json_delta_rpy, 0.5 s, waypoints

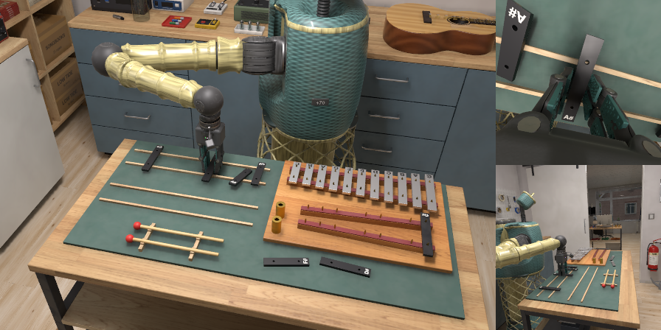R 457 -369 37, -1 0 -100, -24 -97 0, 28. Base. Camera 1680 -252 977, -79 0 -61, -1 100 1

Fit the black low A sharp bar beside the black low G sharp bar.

{"arm": {"position": {"x": 0.3, "y": 0.4, "z": 20.1}, "rotation": {"roll": 0.0, "pitch": -0.1, "yaw": 0.0}, "grip": 0.12}, "base": {"forward": 0.1, "left": 0.0, "turn_left": 0.0}}
